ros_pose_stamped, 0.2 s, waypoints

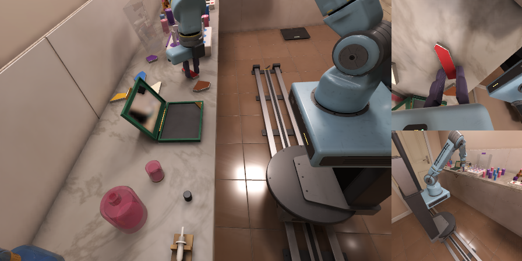R 521 -12 908, 1 1 -100, -79 -62 -2, 21. Base. Camera 432 563 1261, 14 -66 -74, -99 -8 -12
pose: {position: {x: 0.5210, y: -0.0117, z: 0.9075}, orientation: {x: -0.899, y: 0.438, z: -0.003, w: 0.009}}
gripper: {position: 0.0214}
base: {forward: 0.0000, left: 0.0000, turn_left: 0.000}

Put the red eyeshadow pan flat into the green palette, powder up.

pose: {position: {x: 0.5210, y: -0.0117, z: 0.9205}, orientation: {x: -0.899, y: 0.438, z: -0.003, w: 0.009}}
gripper: {position: 0.0167}
base: {forward: 0.0000, left: 0.0010, turn_left: 0.000}
